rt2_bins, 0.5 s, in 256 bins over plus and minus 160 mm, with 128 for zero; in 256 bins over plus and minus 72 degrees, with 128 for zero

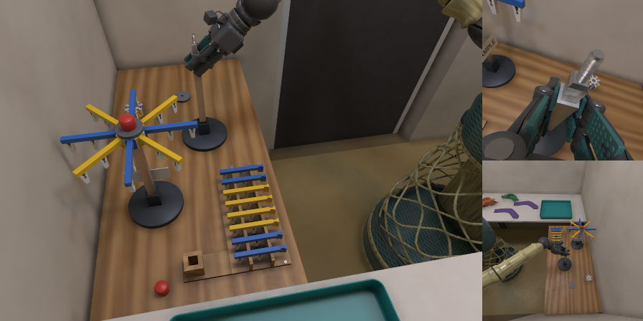R 883 -445 993, 72 -16 -68, -21 -98 0, 19. Base. Camera 1056 314 1497, -24 -60 -76, -93 37 0

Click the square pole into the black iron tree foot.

0 128 128 121 128 128 128 255 128 128 128
